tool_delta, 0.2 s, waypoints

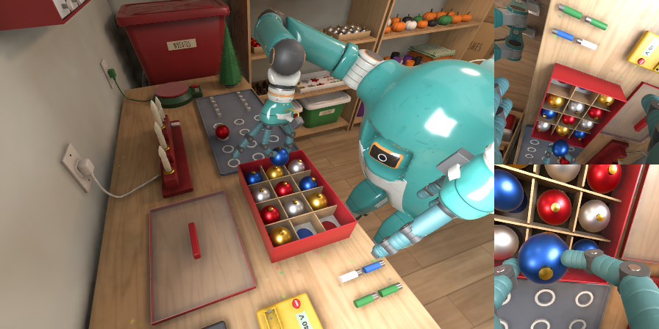R 47 400 461, -13 97 -18, -82 -21 -53, 96, tips 0 -65 146, 12 -6 136, -12 103 128. L 237 313 194, -16 97 20, -80 -1 -60, 126, tips 0 75 145, 12 -74 147, -12 -74 147. Base. Camera 534, -2 69 72, 100 4 0

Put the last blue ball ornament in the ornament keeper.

R520505502500497518485t500504501i500496498m500500499 L500500500 B500500500
